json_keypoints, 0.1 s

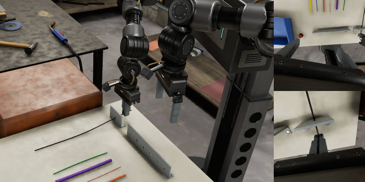R 485 77 895, -1 0 -100, 30 -96 0, 3. L 457 370 1134, 0 0 -100, 0 -100 0, 110. Camera 830 1140 1747, -28 -78 -56, -95 29 8
{"right": {"points": [485.6, 77.2, 1014.9, 481.4, 87.9, 894.9, 488.1, 66.4, 894.9]}, "left": {"points": [456.9, 370.2, 1254.3, 457.0, 305.0, 1134.4, 456.9, 435.0, 1134.3]}}

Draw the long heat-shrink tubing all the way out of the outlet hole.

{"right": {"points": [474.0, 73.9, 1015.7, 471.5, 84.0, 895.8, 477.7, 64.7, 895.7]}, "left": {"points": [456.9, 370.1, 1254.5, 457.0, 305.0, 1134.5, 456.8, 435.0, 1134.4]}}
